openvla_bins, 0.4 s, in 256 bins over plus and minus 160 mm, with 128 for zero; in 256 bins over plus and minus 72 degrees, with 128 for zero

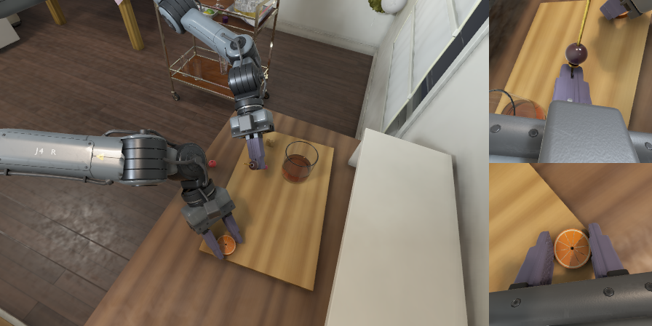R -38 179 553, 38 87 32, -76 49 -43, 42. L 34 4 602, 16 99 -5, -90 16 40, 1. Camera 582, 6 -60 -80

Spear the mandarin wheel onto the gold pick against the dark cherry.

128 117 116 129 128 127 108 124 125 130 126 125 130 0
